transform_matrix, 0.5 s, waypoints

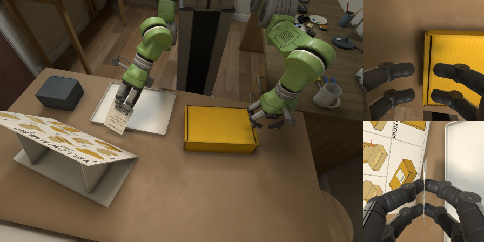R 508 -339 124, 45 -45 -77, -81 15 -56, 0, tips 18 -4 146, 18 7 146, -18 4 146, -18 -6 145. L 577 125 130, 0 0 -100, -4 -100 0, 21, tips 18 18 130, 18 -18 130, -18 -18 131, -18 18 130. Base. Camera 920 -183 642, -56 6 -82, 3 100 6
right matrix: -0.368 -0.815 0.448 0.508 -0.880 0.150 -0.450 -0.339 0.299 -0.560 -0.772 0.124; gripper: 0.000; thumb: 0.018 -0.004 0.146; index: 0.018 0.007 0.146; middle: -0.018 0.004 0.146; ring: -0.018 -0.006 0.145
left matrix: 0.999 -0.041 -0.004 0.577 -0.041 -0.999 0.004 0.125 -0.004 -0.003 -1.000 0.130; gripper: 0.021; thumb: 0.018 0.018 0.130; index: 0.018 -0.018 0.130; middle: -0.018 -0.018 0.131; ring: -0.018 0.018 0.130
base: 0.000 0.000 0.000

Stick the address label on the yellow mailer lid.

right matrix: -0.332 -0.598 0.730 0.538 -0.916 0.021 -0.400 -0.198 0.224 -0.801 -0.554 0.141; thumb: 0.018 0.008 0.140; index: 0.018 -0.010 0.137; middle: -0.018 -0.015 0.137; ring: -0.018 0.013 0.137
left matrix: 0.999 -0.041 -0.004 0.576 -0.041 -0.999 0.003 0.125 -0.004 -0.003 -1.000 0.130; gripper: 0.020; thumb: 0.018 0.019 0.130; ring: -0.018 0.018 0.131
